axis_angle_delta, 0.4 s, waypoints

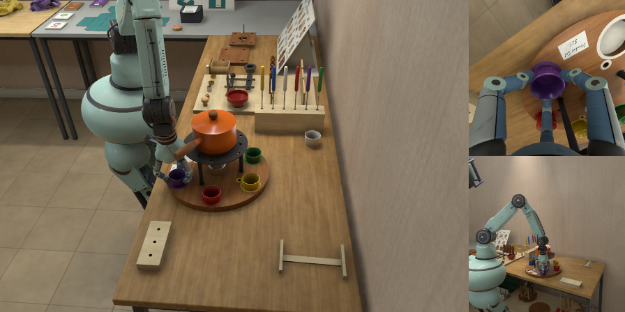R 193 -379 49, 7 6 -100, 86 50 9, 46, tips 0 -31 146, 27 15 146, -27 16 146. Base. Camera 482 -1323 882, -9 78 -62, 100 9 -3

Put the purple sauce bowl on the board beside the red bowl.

position: 0.0 0.0 -0.6; rotation: -0.70 -0.71 -0.01 0.1; gripper: 3.2; thumb: 0.0 1.7 -0.7; index: -1.8 -1.3 -0.8; middle: 1.8 -1.1 -0.8
base: 0.0 0.0 0.0
